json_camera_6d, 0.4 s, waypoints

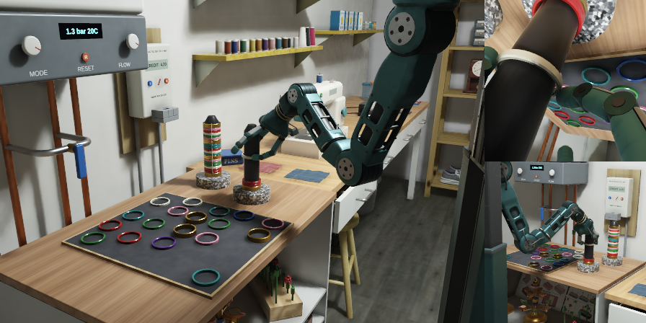R 37 -14 1312, -52 83 22, 11 32 -94, 87, tips 0 -71 152, 0 0 147, -73 42 153. Base. Camera 523, 0 -96 -30
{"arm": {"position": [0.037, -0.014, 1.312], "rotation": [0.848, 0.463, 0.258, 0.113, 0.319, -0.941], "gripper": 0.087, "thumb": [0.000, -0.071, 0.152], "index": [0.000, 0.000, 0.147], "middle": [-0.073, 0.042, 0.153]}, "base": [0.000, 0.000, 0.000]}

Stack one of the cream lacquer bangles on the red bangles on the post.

{"arm": {"position": [0.038, 0.047, 1.330], "rotation": [0.847, 0.465, 0.258, 0.109, 0.323, -0.940], "gripper": 0.072, "thumb": [0.000, -0.055, 0.154], "index": [-0.008, -0.005, 0.141], "middle": [-0.073, 0.042, 0.153]}, "base": [-0.001, 0.000, 0.000]}
